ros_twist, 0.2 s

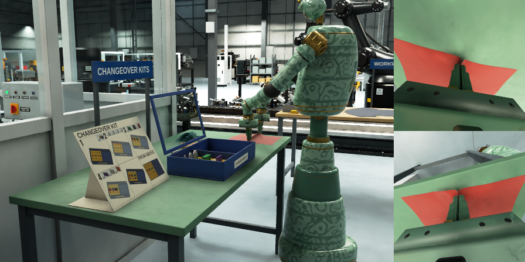R 384 -240 27, 2 18 -98, -100 10 0, 2. L 408 -13 27, -2 -17 -99, 99 -11 0, 2. Base. Camera -96 2395 504, 33 -93 -17, -94 -33 -1

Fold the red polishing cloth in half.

right_twist: {linear: {x: 0.000, y: 0.003, z: 0.121}, angular: {x: 0.00, y: 0.00, z: 0.00}}
right_gripper: {position: 0.002}
left_twist: {linear: {x: 0.003, y: -0.006, z: 0.118}, angular: {x: 0.00, y: 0.00, z: 0.00}}
left_gripper: {position: 0.000}
cmd_vel: {linear: {x: 0.000, y: 0.000}, angular: {z: 0.00}}
